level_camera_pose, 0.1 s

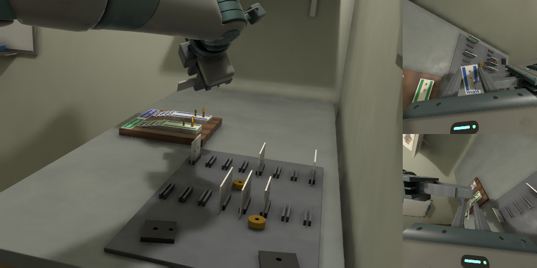R 1 159 875, -9 51 85, 41 80 -44, 22. L 32 149 906, 41 80 -44, 9 -51 -85, 50. Base. Camera 338, 2 30 95, 100 -6 0
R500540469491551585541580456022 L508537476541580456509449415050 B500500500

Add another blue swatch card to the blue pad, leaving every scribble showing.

R501537462490553584543578455022 L508541485534586461505457410044
